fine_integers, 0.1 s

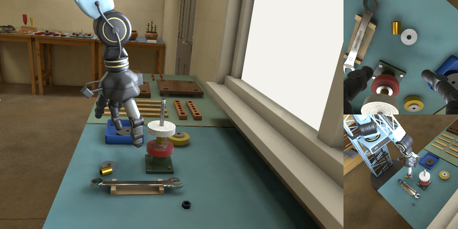R 600 -8 117, 14 8 -99, -47 88 0, 90, tips 0 -64 176, 30 124 157, 0 50 178, -30 124 157. Camera 617 -749 441, 14 93 -34, 99 -12 8
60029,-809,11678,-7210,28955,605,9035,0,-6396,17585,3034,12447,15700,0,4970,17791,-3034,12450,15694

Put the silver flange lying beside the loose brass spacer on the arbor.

57085,-954,7386,-12752,28162,401,7365,0,-5444,17583,3034,12412,15689,0,4179,17144,-3034,12474,15672
